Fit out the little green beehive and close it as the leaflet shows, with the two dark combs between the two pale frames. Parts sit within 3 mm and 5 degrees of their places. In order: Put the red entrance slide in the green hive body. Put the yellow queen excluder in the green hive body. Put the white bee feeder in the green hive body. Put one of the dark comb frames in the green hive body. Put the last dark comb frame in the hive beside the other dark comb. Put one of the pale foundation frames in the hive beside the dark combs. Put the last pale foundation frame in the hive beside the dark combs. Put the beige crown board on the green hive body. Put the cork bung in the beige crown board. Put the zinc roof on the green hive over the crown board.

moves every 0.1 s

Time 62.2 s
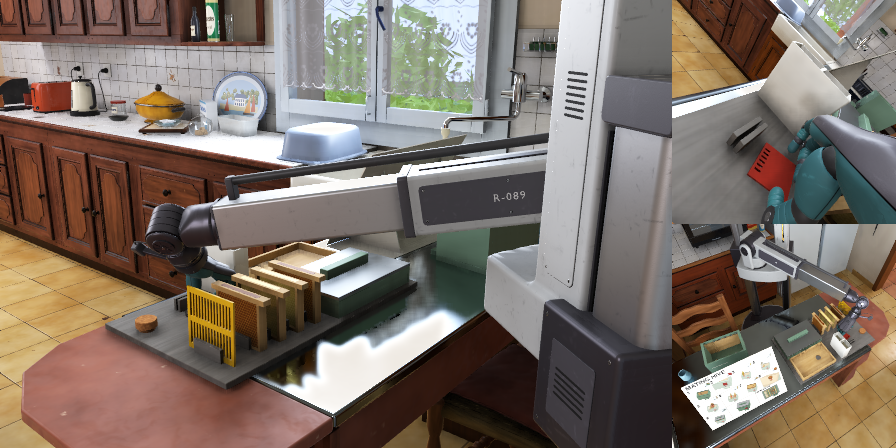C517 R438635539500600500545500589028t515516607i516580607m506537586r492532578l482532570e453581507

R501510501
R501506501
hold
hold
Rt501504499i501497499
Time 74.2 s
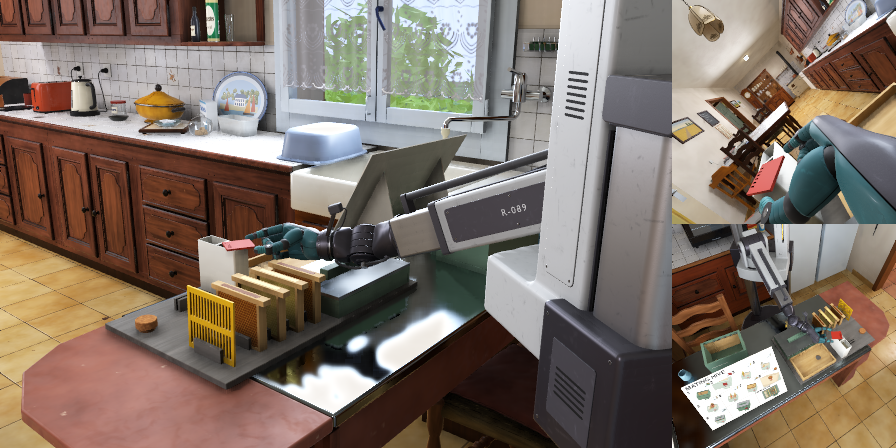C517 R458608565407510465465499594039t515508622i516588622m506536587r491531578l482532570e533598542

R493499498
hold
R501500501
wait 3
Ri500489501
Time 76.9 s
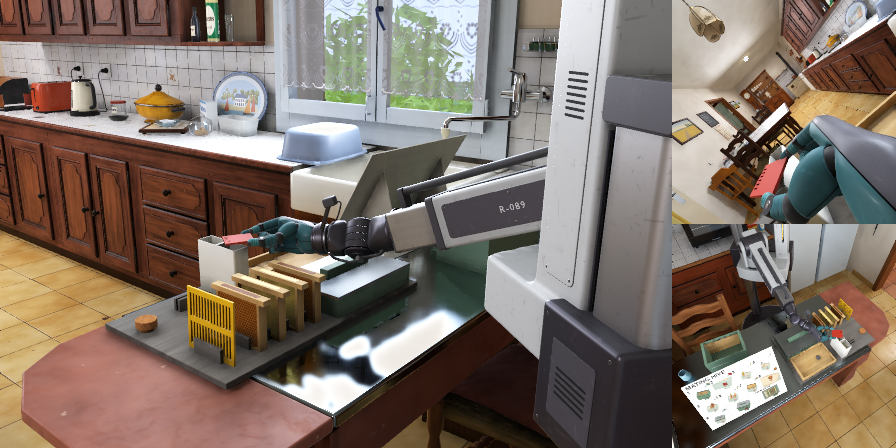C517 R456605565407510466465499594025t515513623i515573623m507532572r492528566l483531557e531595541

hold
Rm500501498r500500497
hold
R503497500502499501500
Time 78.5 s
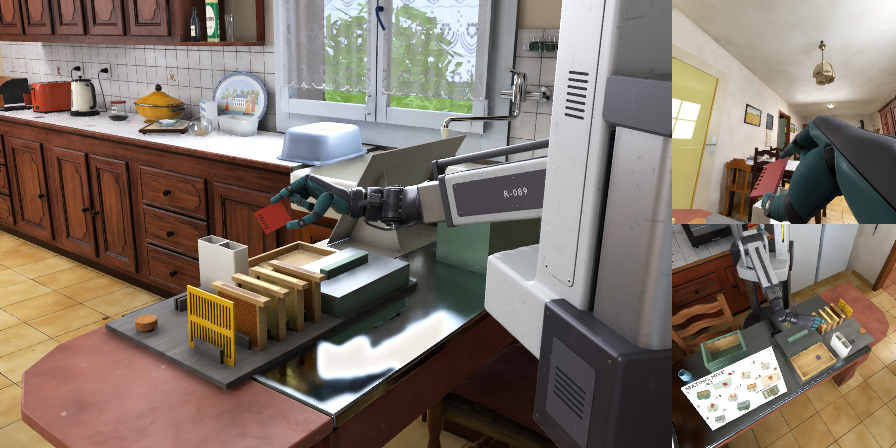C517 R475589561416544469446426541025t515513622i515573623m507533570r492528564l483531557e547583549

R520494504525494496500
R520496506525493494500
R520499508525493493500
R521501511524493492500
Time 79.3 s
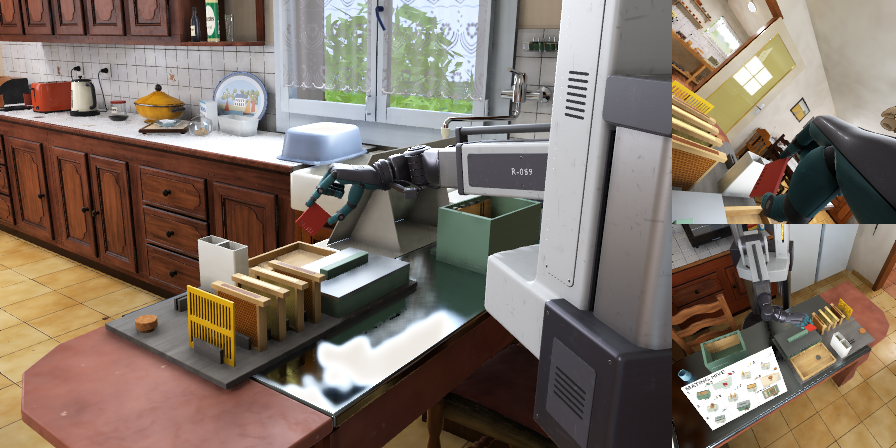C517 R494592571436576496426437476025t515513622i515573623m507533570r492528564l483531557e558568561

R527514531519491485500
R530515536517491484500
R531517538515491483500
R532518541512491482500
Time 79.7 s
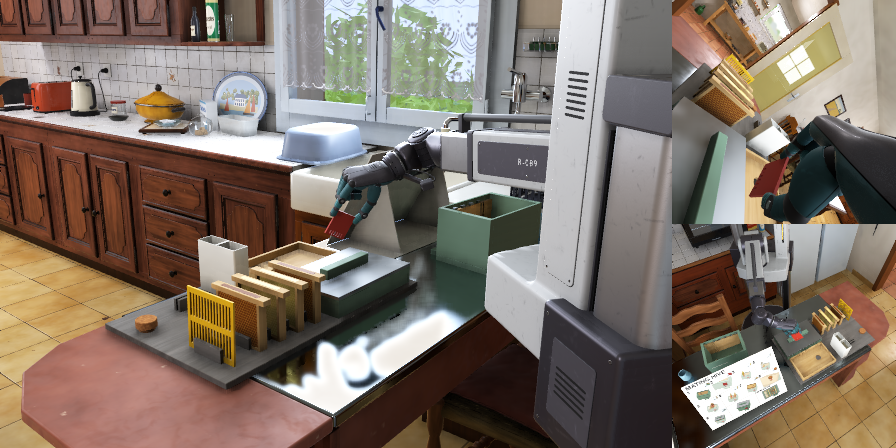C517 R507599586455589509419464453025t515513622i515573623m507533570r492528564l483531556e561563574

R533518541509491483500
R533517540506492484500
R533516541505493485500
R534515541503493485500
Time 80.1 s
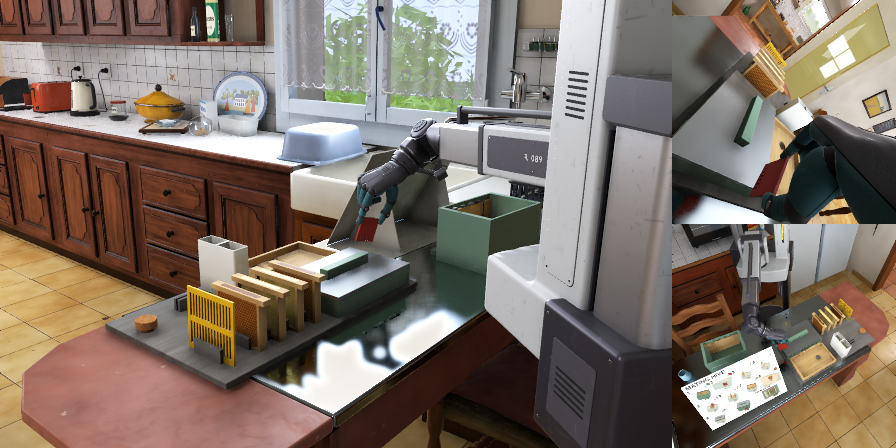C517 R521607603474596513420486442025t515513622i515573623m507533570r492528564l483531556e563561590

R536514540501494485500
R537513539499494486500
R538512538498495487500
R540511537496495487500
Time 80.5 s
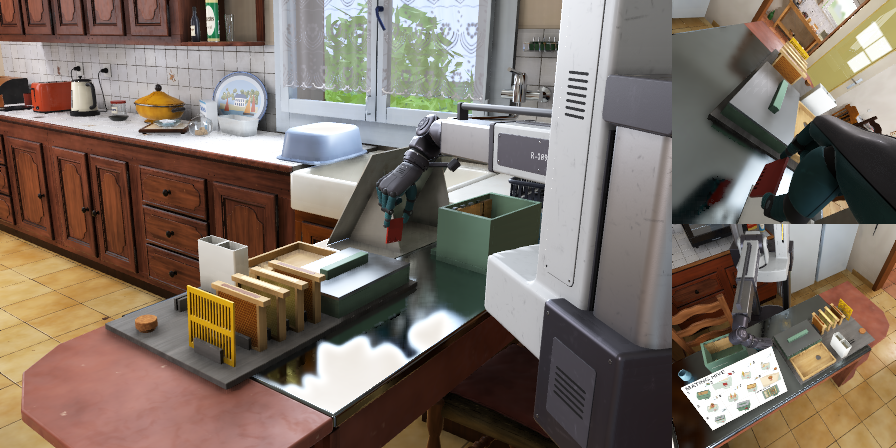C517 R538612618491599510424500435025t515513622i515573623m507533570r492528564l483531556e567561608

R541509536495496487500
R542505535494496489500
R544502534494497490500
R544500532494498491500
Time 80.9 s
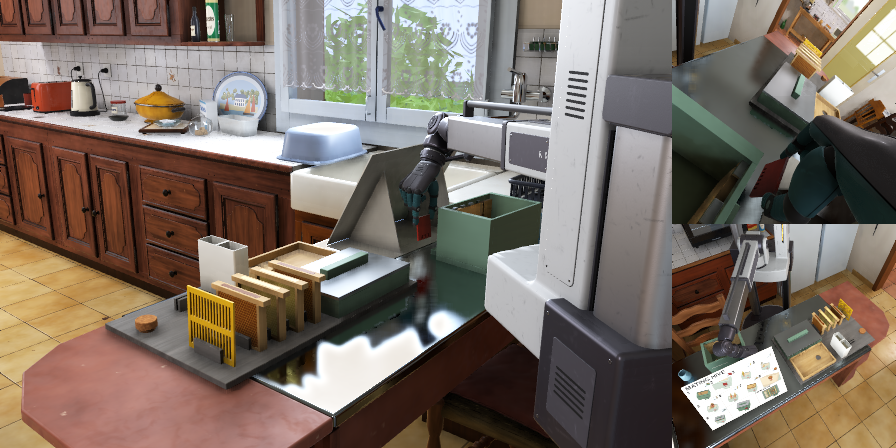C517 R556614632506600502428506431025t515513622i515573623m507533570r492528564l483531556e575562627

R541498527494499492500
R535497521495500494500
R526498514496501497500
R517499507498501498500
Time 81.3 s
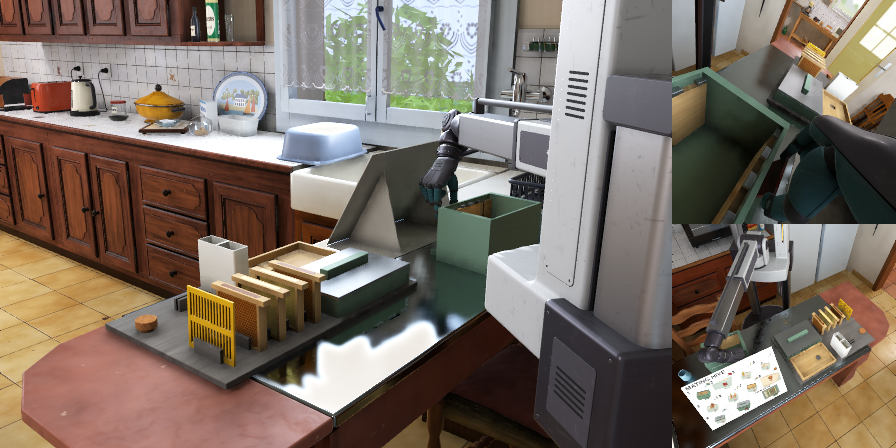C517 R570613639512599495428506431025t515513622i515573623m507533570r492528564l483531556e584561638

R508500503
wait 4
R500500500
hold
R500501500
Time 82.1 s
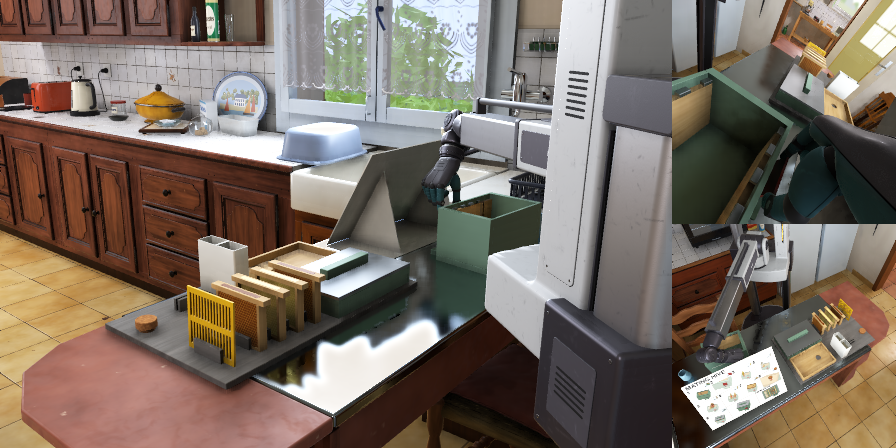C517 R571613639513599495428506431025t515513622i515573623m507533570r492528564l483531556e585561639

hold
hold
hold
R501501498
R502503497500500501500
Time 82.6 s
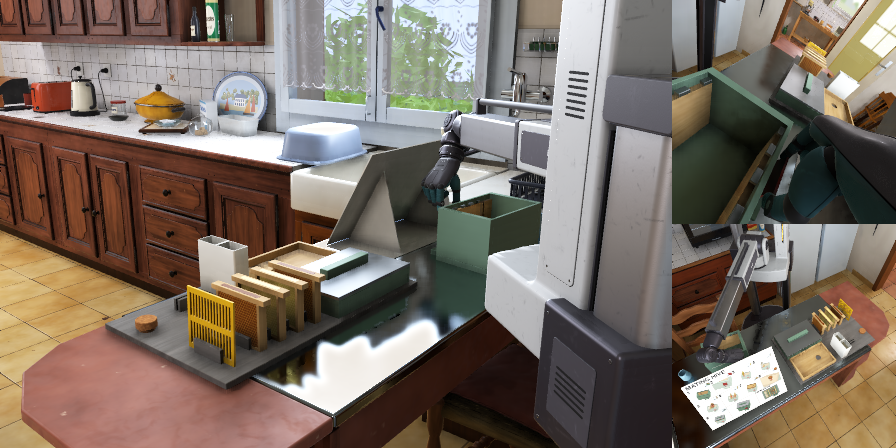C517 R571613639513599495428506431025t515513622i515573623m507533570r492528564l483531556e585562639

R502504497
R502504498
R502504499
R502503500
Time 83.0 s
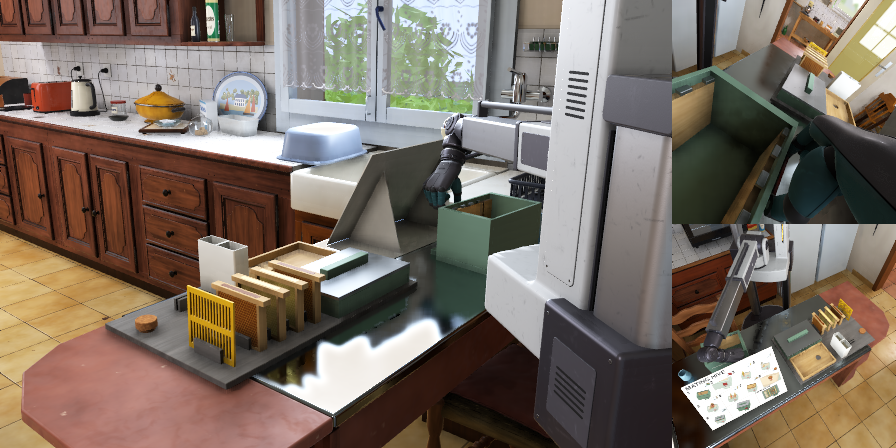C517 R571615638513599495428506431025t515513622i515573623m507533570r492528564l483531556e586563638

R501503501
R500504501
R500505500
R500504500
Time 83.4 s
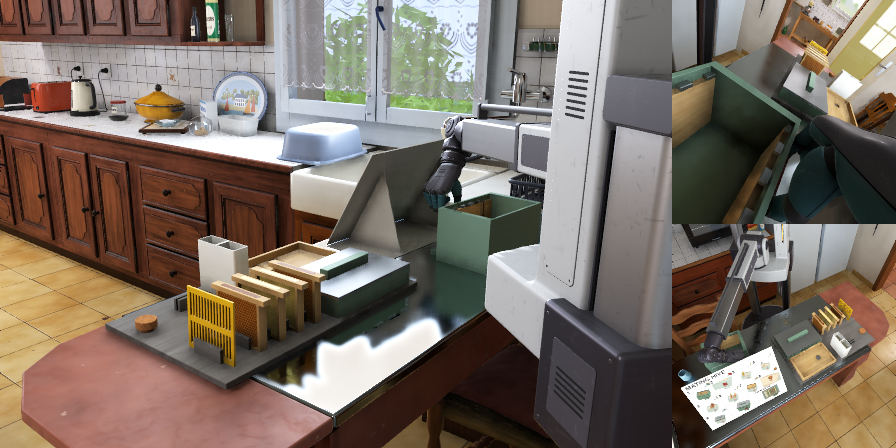C517 R571617638513599495428506431025t515513622i515573623m507533570r492528564l483531556e586565638

hold
hold
R501500500
hold
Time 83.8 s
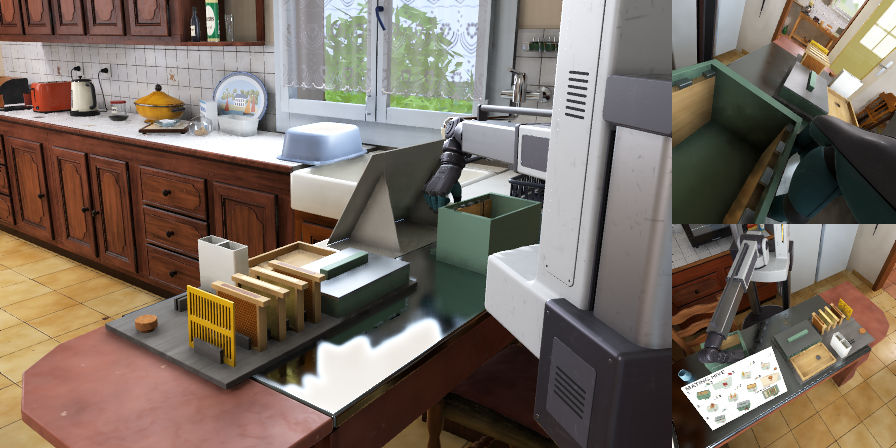C517 R571618638513599495428506431025t515513622i515573623m507533570r492528564l483531556e586565638

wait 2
Rt500504499i501493499r500500499
Rt500501500i500501500r500500501l501500500
Rt500499500r499500500l500500499
Rr500500499l499500500
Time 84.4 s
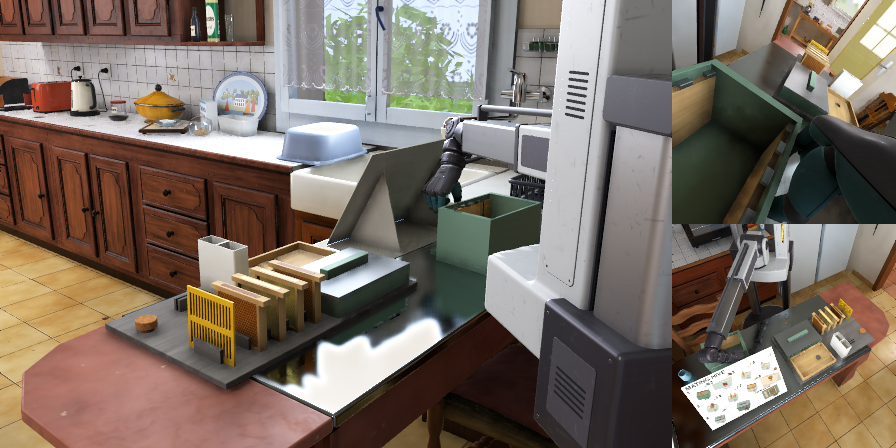C517 R572618638513599495428506431027t515512623i515575623m507533570r492528565l483531556e586566638

Rt500498500i500499500r500500499l500500501
Ri500501500l500500501
Rt500495500i500505500m500500501r500500501
Rt500494499i500511499m500502505r500501506l500500505
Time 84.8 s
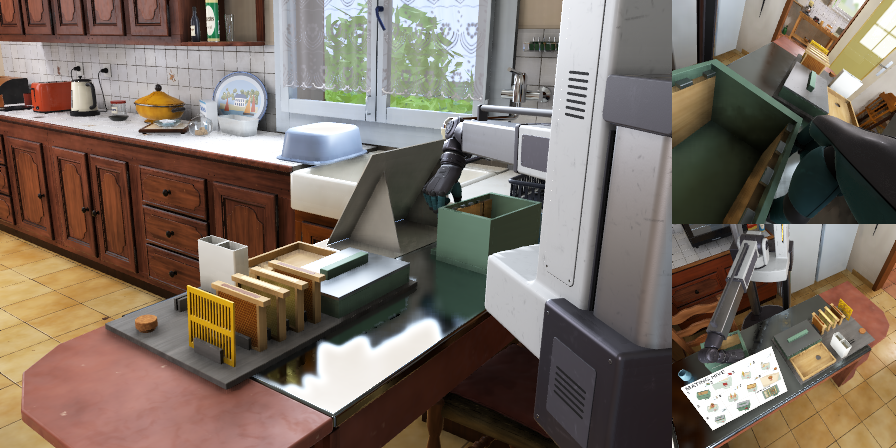C517 R572618638513599495428506431032t514508623i515578623m507533570r492528565l482531557e586566638

Rt500496500i500509500m500502510l500500509
Rt500500499r499502510l500501510
R500497501t501503500i500501500m499502508l500501505
R500491502t501504500m499502507r499502505l500501502
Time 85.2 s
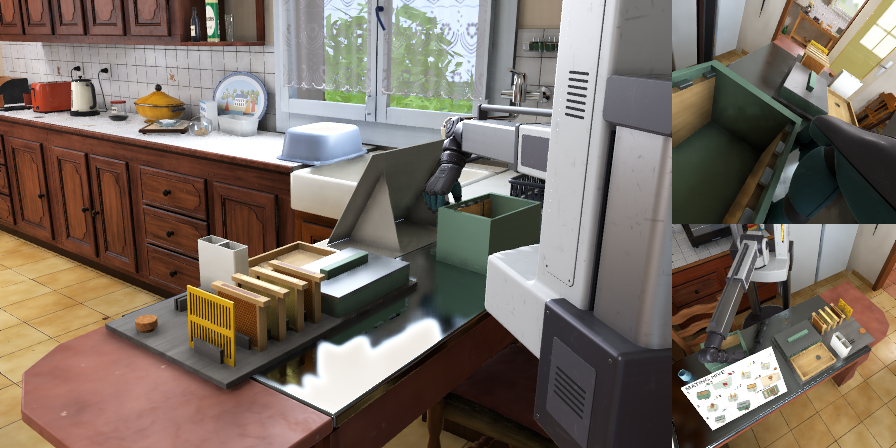C517 R571617638513599495428506431038t515507622i515585623m507535581r491530576l482532566e586565638

R499485502t500504500m499502507l500501502
R499482502r500501502l500501505
R499479502m500500502
R498473503l500500503
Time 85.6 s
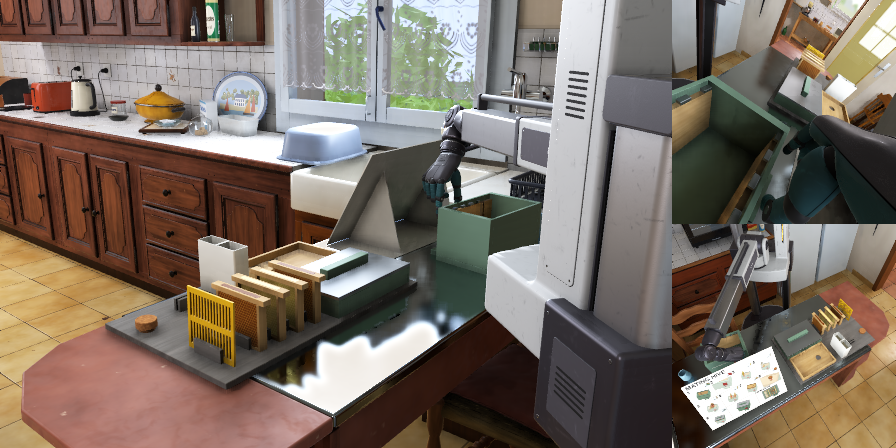C517 R571609639513599495428506431035t515511622i515585623m506536586r491531578l482532570e585559638

R498472503
R498477502
R499485501
R500494501
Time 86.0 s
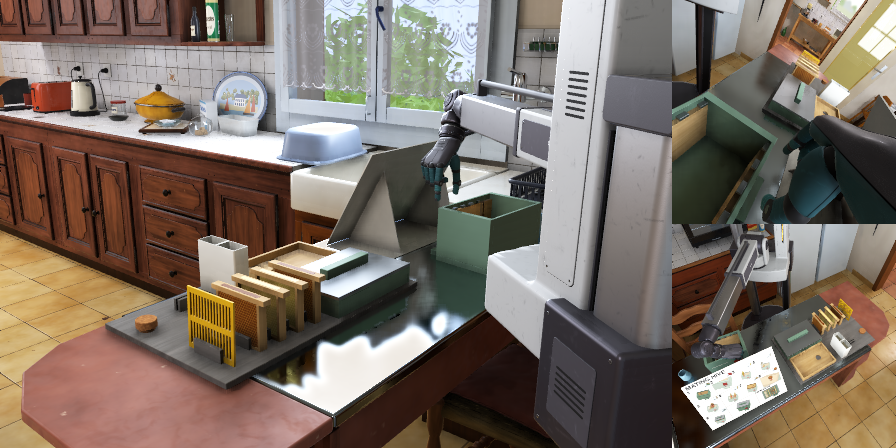C517 R570600639513599495428506431035t515511622i515585623m506536586r491531579l482532570e585551639

hold
R501500501
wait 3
Rt500498501i501503500m500502504
Rt500491501i502509499m499513519
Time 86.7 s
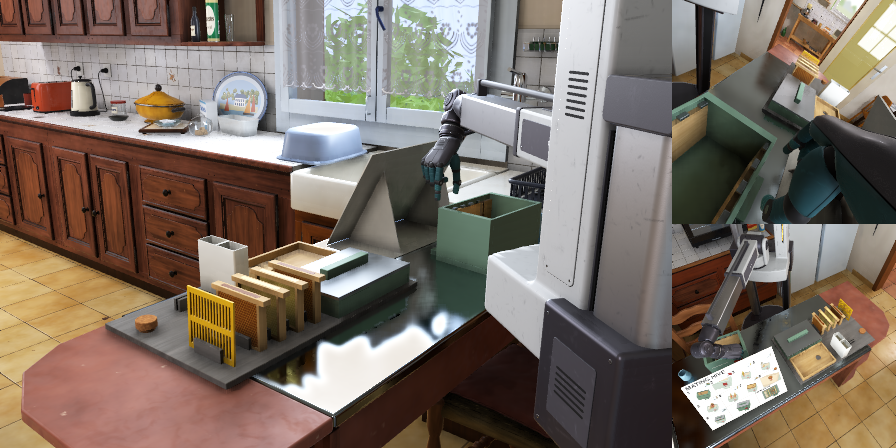C517 R570600640513599495428506431037t515510622i516587623m506537588r491531579l482532570e585550639

Rt500485500i505514497m498539534
Rt500483500i504515497m498560532
Rt500487499i506511497m501556518
hold
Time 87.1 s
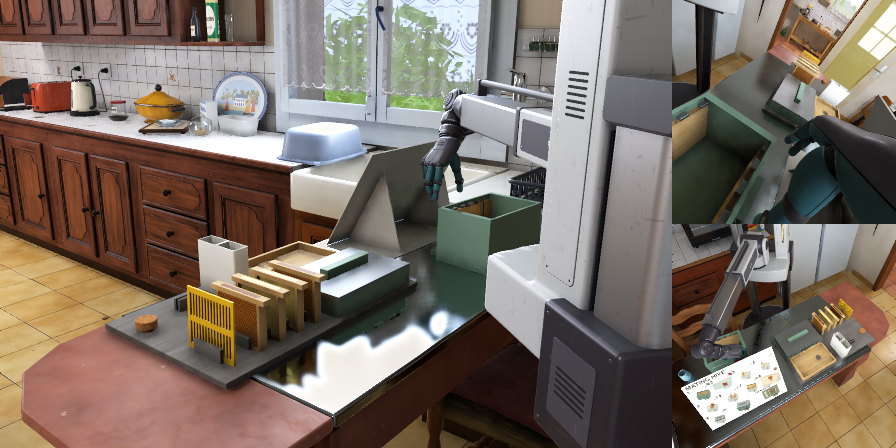C517 R570600640513599495428506431093t515492622i522603619m505597624r491531579l482532570e585550639

Rm502515499
hold
R499500499501501500500t501502500i501499501m500499500
R493500490505504502500t501505500i500495502m500494500
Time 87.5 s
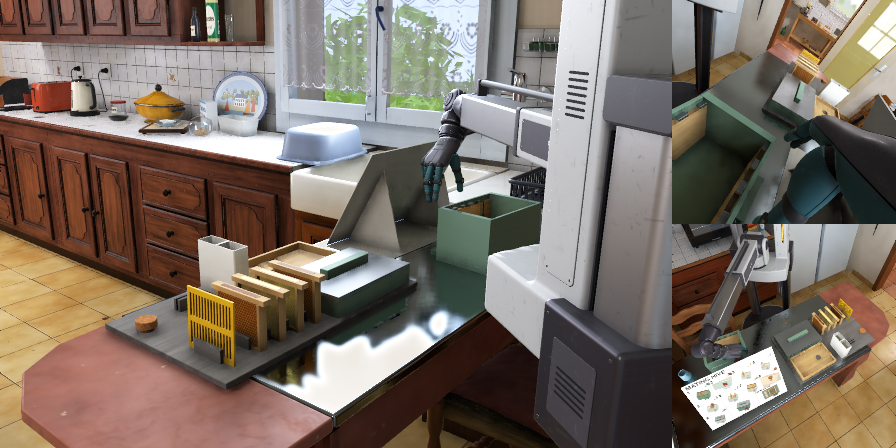C517 R569600639512599496427507432093t515492622i524603619m506604623r491531579l482532570e585550639

R486499478509509504500t500509500i500492502m500491500
R477497466513516504500t500510500i500490503m500489500
R471495458514522504500t500511500i500490502m500489500
R468494454512526502500t500511500m500489500
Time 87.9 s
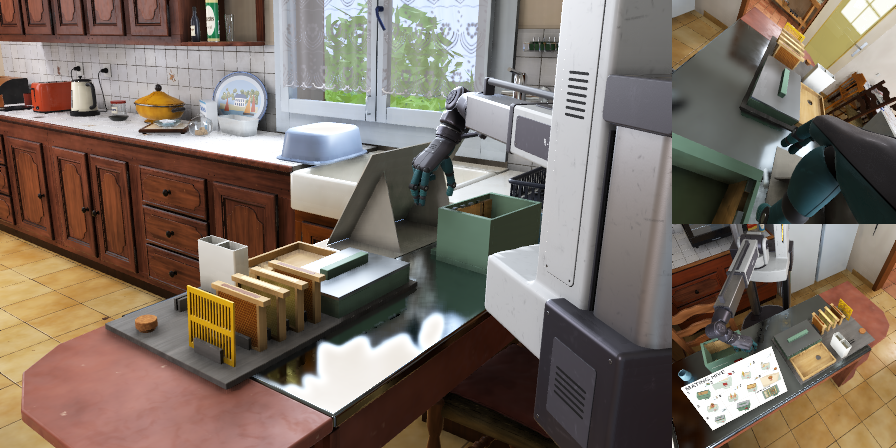C517 R559599625509599512412513454073t515503622i524592622m506591623r491531579l482532570e583547615

R467494453508529501500t500511500i500493501m500489500
R466496454503531499500t500509500i500492501m500489500
R466497455499531497500t500507500i500489501m500489500
R465499457496531495500t500505500i500489500m500489500
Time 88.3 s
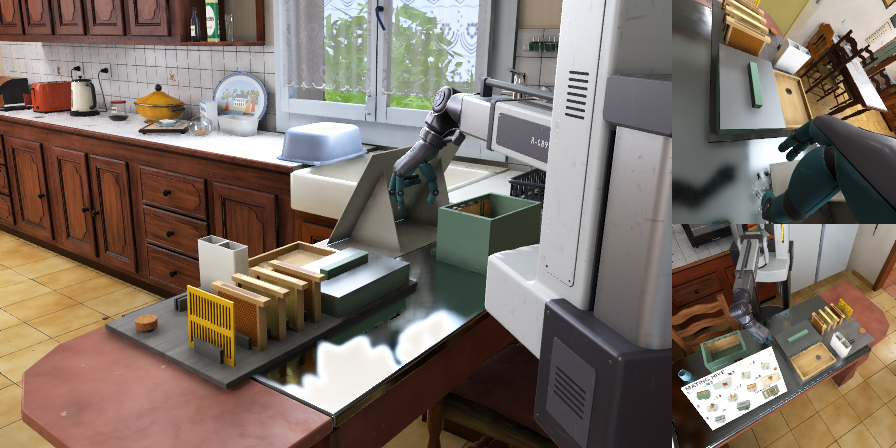C517 R545597606517598509402518497050t515514622i524581623m506578623r491531579l482532570e573545586

R464501457494531494500t500505500i500492500m500489500
R463503458493531493500t500506500i500494500m500494500
R464505459492530492500t500507500i500494500m500495500
R462505459493531491500t500507500i500492500
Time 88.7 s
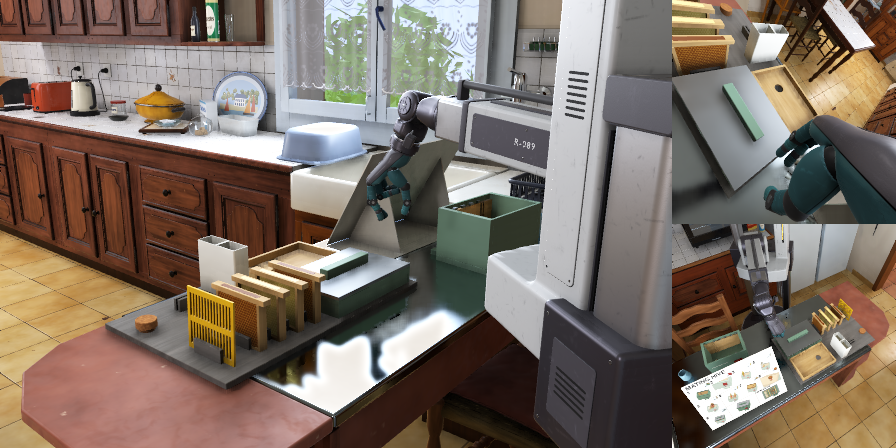C517 R530599588528595489412530536035t515521622i524572623m506569623r491531579l482532570e557545567

R462505460495530490500t500507500
R462505459497531490500t500504500
R463505460499530490500t500500499i500498499m500499499
R462504460502531490500t500503500i500499500
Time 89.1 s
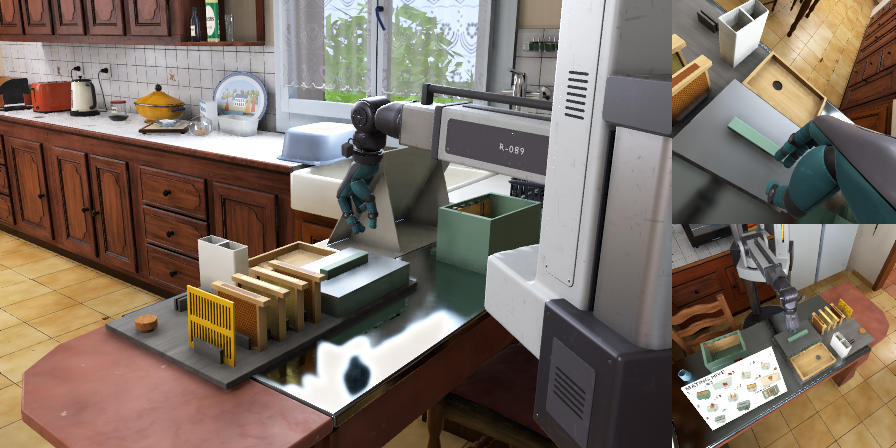C517 R513601570533590472441543568027t515525622i524567623m506567623r491531579l482532570e536545552

R462503461505531490500
R461502460509530492500
R462501459512530493500
R463500458514529496500
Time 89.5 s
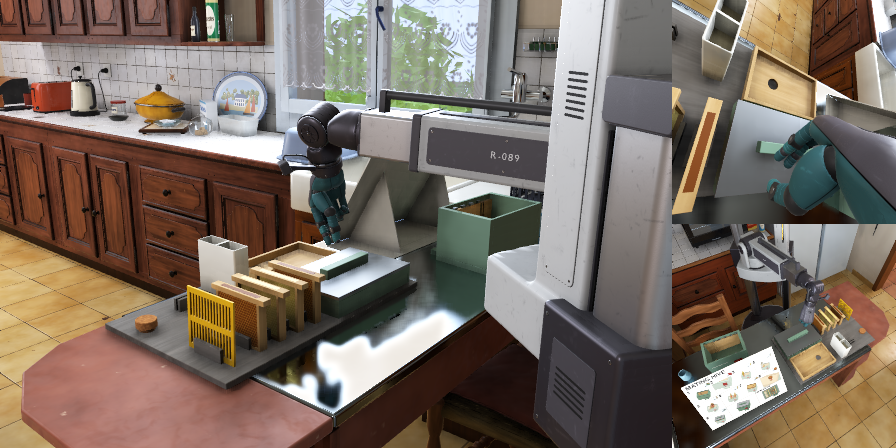C517 R497602552531590470481537591023t516528622i524567623m506567622r491531579l482532570e515547533

R463499458516528498500
R464498457518527501500
R465496456520526504500
R465495454521524507500
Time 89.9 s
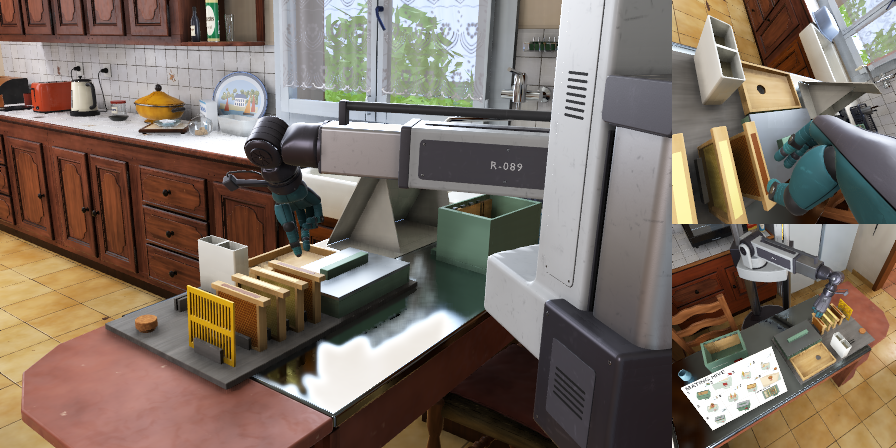C517 R481601534519597486518510598023t516528622i524567623m506567622r491531579l482532570e496549510

R466495454521522509500
R467495454520520513500
R468495453519519516500
R468497455516517519500
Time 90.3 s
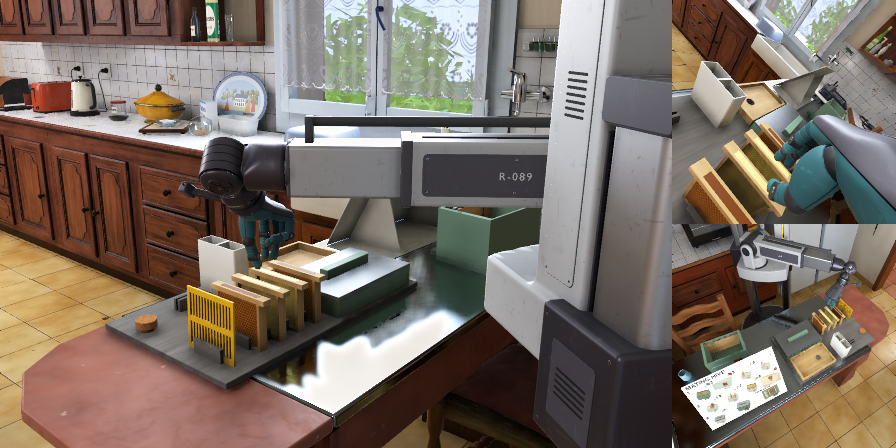C517 R468599518503600509543490590023t516528622i524567623m506567622r491531579l482532570e483552484

R466499456514515522500
R467502463509512523500
R468505470505509523500
R473506481501506520500
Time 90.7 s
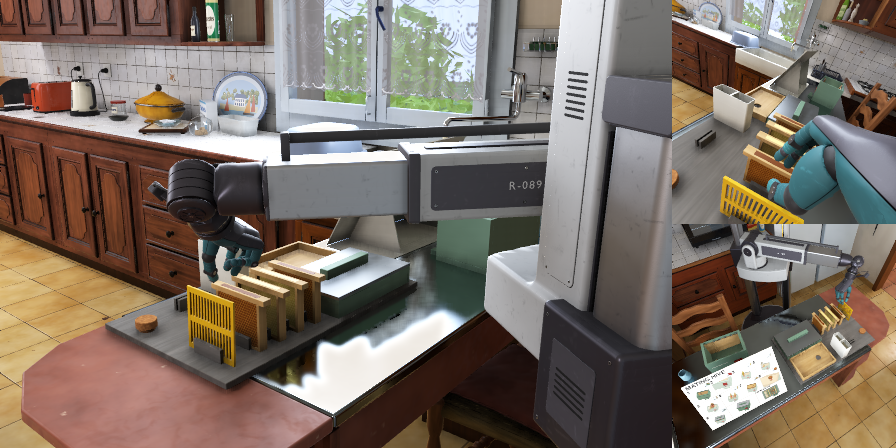C517 R451600501473592527562495578023t516528622i524567623m506567622r491531579l482532570e476556466

R480505490498504515500
R489503496497502509500
hold
hold
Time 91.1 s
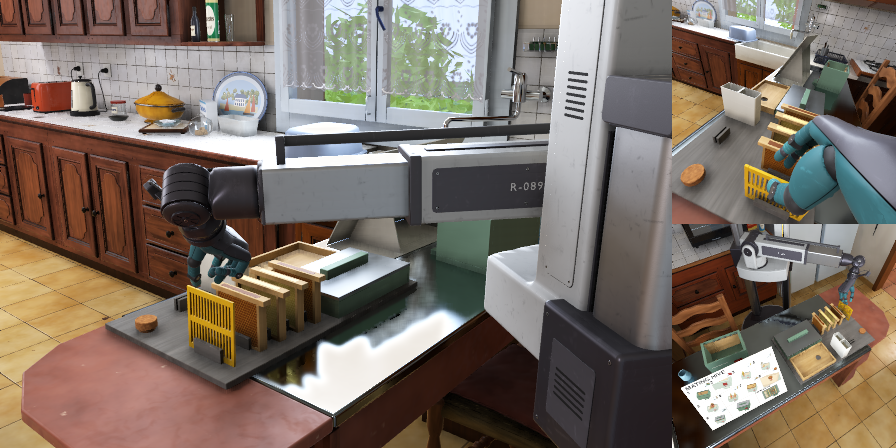C517 R446601499464590526565504576023t516528622i524567623m506567622r491531579l482532570e474556464

hold
hold
hold
R501499503
hold
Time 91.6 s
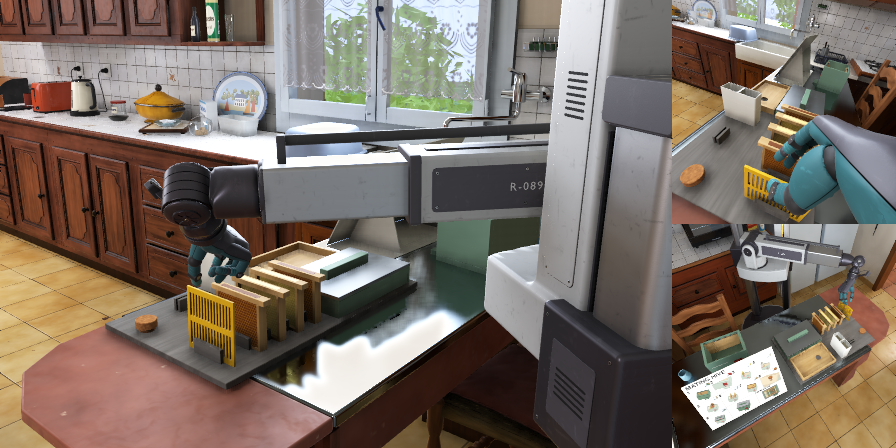C517 R447601499464590526564504576023t516528622i524567623m506567622r491531579l482532570e475556464

hold
hold
R503506500
R504513500
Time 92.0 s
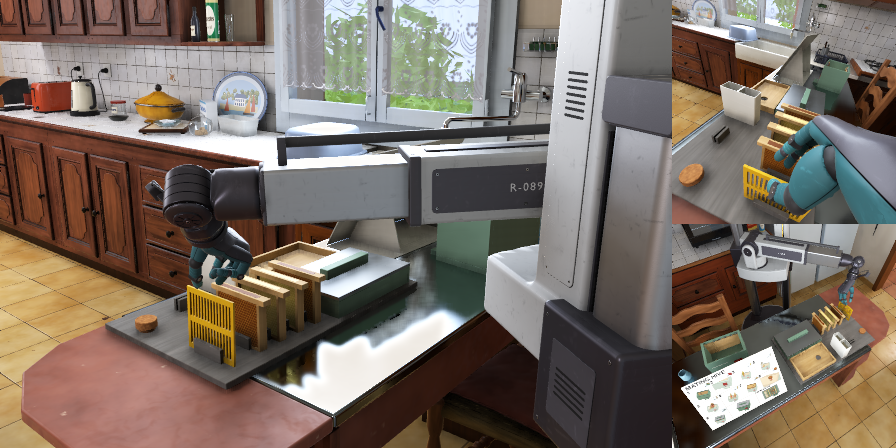C517 R447603499464590526564504576023t516528622i524567623m506567622r491531579l482532570e475557464

R503516500
R501515500
R501514500499499500500
R501511501
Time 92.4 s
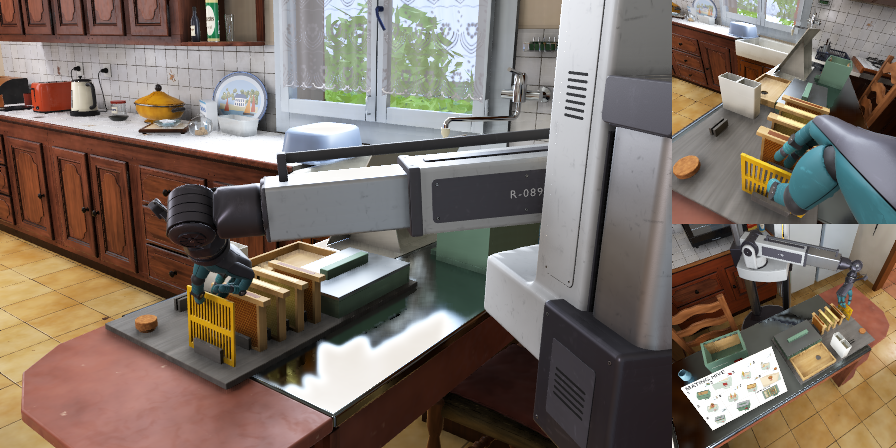C517 R447609499464590525564504577023t516528622i524567623m506567622r491531579l482532570e476563464

R501506501
hold
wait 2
Rt499504499i500494499m500498500
Rt499505500i500493499m500496501
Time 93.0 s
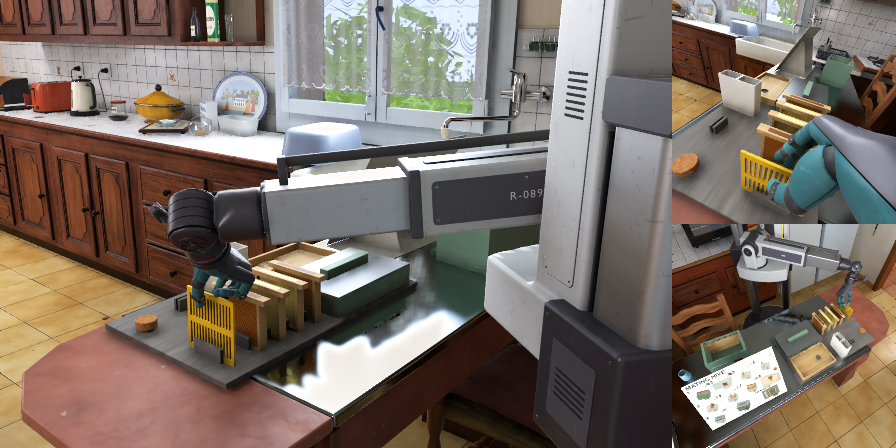C517 R447610499464590525564504577022t515529622i524566623m506566622r491531579l482532570e476564464

hold
Rt500504500i500497499m500496500
Rt500505500i500497499m500494500
Rm500494500
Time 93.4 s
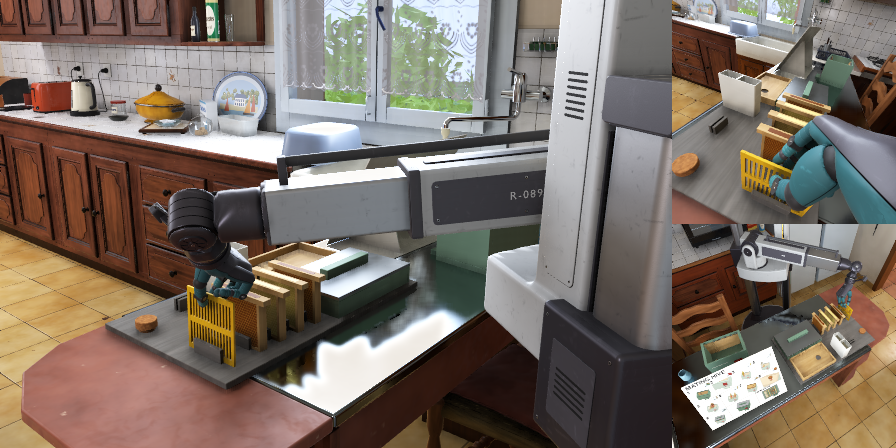C517 R447610499464590525564504577011t515535622i524559622m506561623r491531579l482532570e476564464

Rt500504500i500501500m500495500
Rt500504500i500502501m500495500
Rt500505500m500495500
Rt500505500m500495500
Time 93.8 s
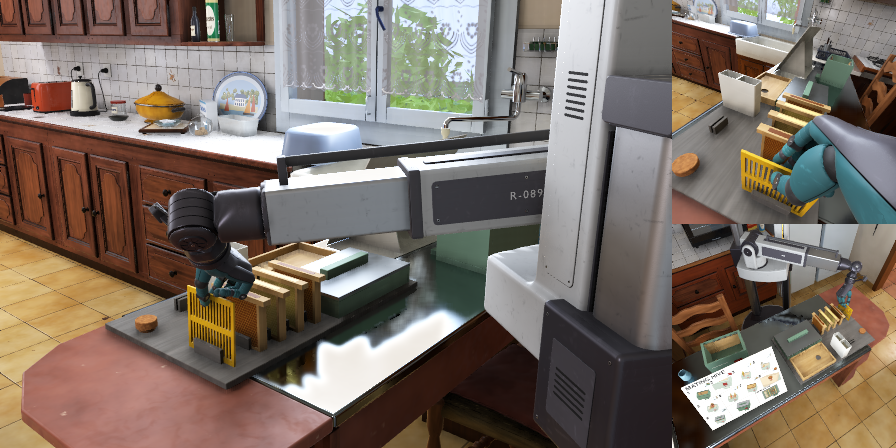C517 R447610499464590525564504577004t515539622i524560622m506555624r491531579l482532570e476564464

Rt500500499i500498499m500500499
Ri500496499
Ri500498500
Ri500501501
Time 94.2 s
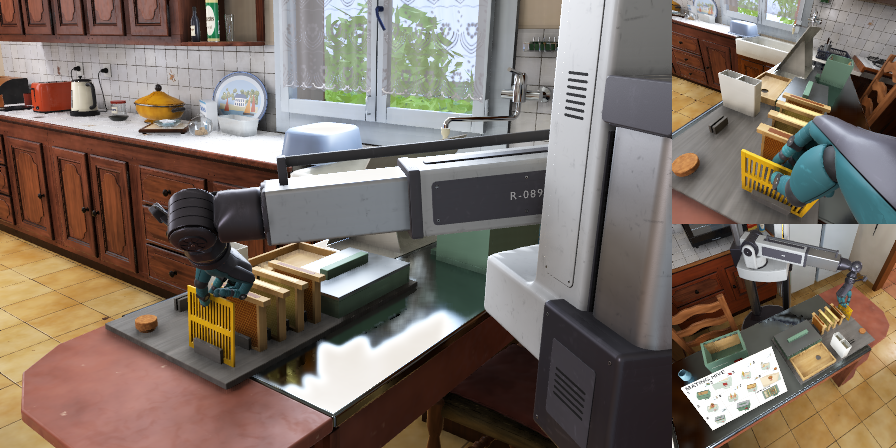C517 R447610499464590525564504577004t515538622i524557622m506556623r491531579l482532570e476564464

hold
Ri500498499
Ri500496499
hold
Rt500499500i500503501
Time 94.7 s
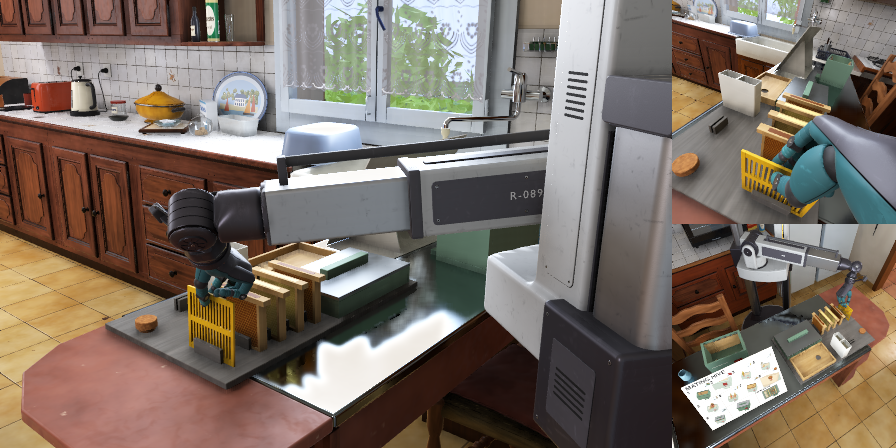C517 R447610499464590525564504577003t515538622i524556621m506556623r491531579l482532570e476564464

Ri500502500
Ri500498499
Ri500497499
Ri500503501
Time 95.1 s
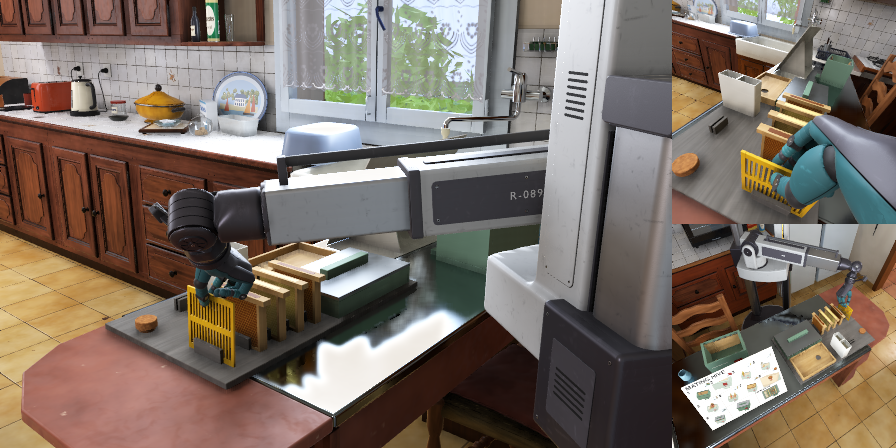C517 R447610499464590525564504577004t515537622i524555621m506556623r491531579l482532570e476564464

hold
Ri500503501
Ri500498499
Ri500496499
hold
Ri500502501
hold
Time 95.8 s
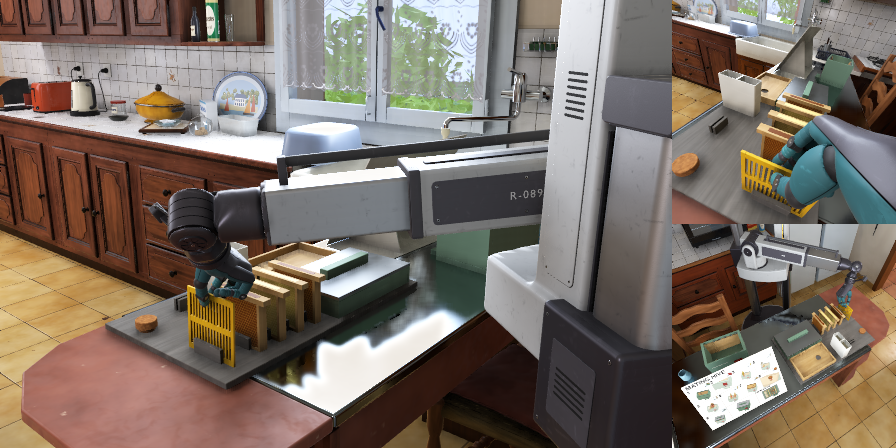C517 R447610499464590525564504577005t515537622i524558622m506556623r491531579l482532570e476564464

Ri500501500
Ri500496499
Ri500496499
Ri500501500
Ri500501500
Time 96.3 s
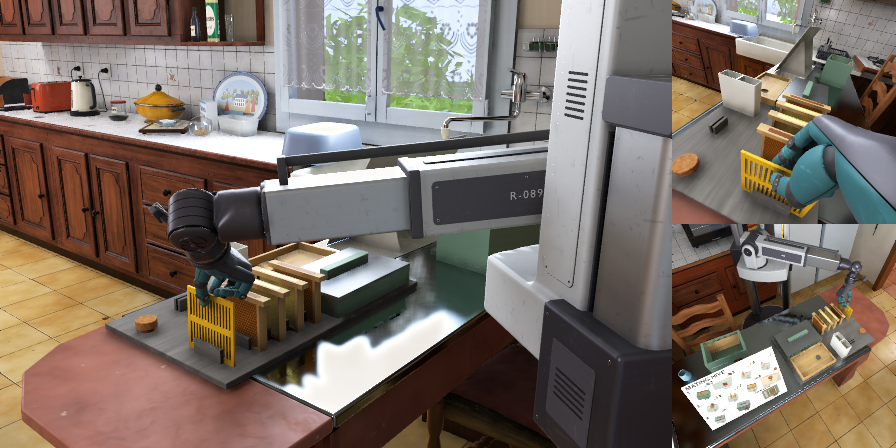C517 R447610499464590525564504577004t515537622i524556621m506556623r491531579l482532570e476564464

Ri500497499
Ri500502501
Ri500503501
hold
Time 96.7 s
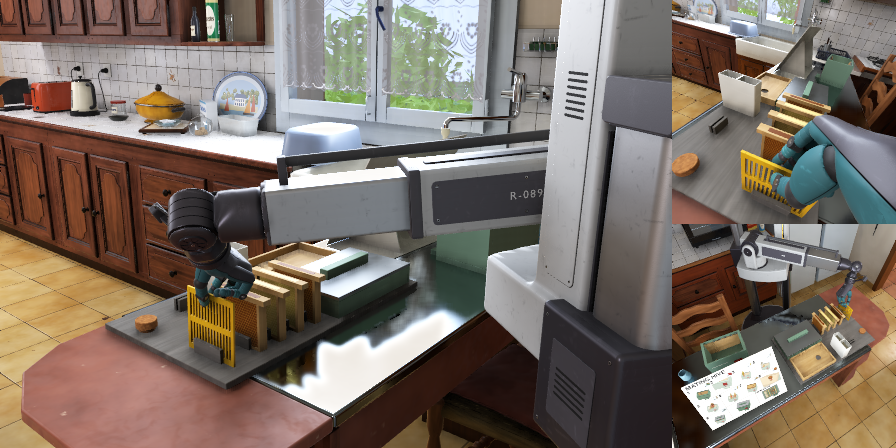C517 R447610499464590525564504577005t515537622i524558622m506556623r491531579l482532570e476564464

Ri500498499
Ri500495499
Ri500496499
Ri500503501
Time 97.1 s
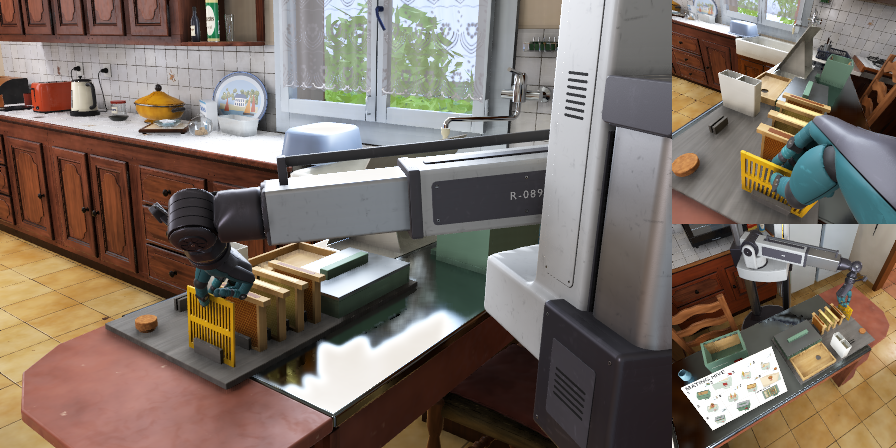C517 R447610499464590525564504577004t515537622i524555621m506556623r491531579l482532570e476564464

Ri500501500
Ri500497499
Rt501505498i499496499m500498499r500500499
Rt502516494i498492498m500492497r500499496l501500498
